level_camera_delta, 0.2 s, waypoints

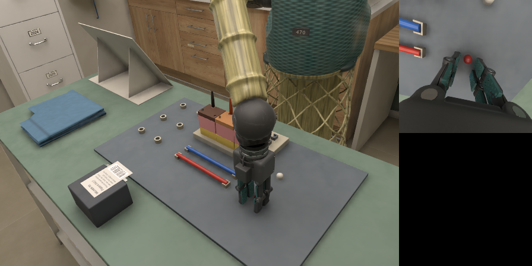R 76 586 529, 0 100 0, 72 0 -70, 32. Base. Camera 618, -6 58 81, 100 10 0

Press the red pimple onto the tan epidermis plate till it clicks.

R500500500500500500477 B500500501
